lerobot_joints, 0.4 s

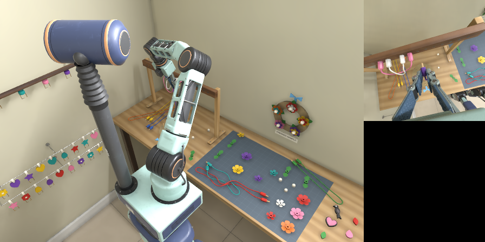R joints -10 42 65 88 -62 72 86, 460 414 356, 37 1 -93, 1 -100 0, 14. Torso joints 407. Base. Camera -325 -507 1123, 51 57 -65, 71 -70 -7
{"j1.pos": -10.2, "j2.pos": 42.3, "j3.pos": 65.4, "j4.pos": 87.8, "j5.pos": -62.0, "j6.pos": 72.4, "j7.pos": 85.8, "grip.pos": 10, "t1.pos": 407.2, "forward.pos": 0.0, "left.pos": 0.0, "turn_left.pos": 0.0}

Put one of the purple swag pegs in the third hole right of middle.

{"j1.pos": -11.3, "j2.pos": 45.4, "j3.pos": 63.5, "j4.pos": 82.5, "j5.pos": -63.0, "j6.pos": 72.3, "j7.pos": 81.6, "grip.pos": 0, "t1.pos": 407.0, "forward.pos": 0.1, "left.pos": 0.0, "turn_left.pos": 0.0}
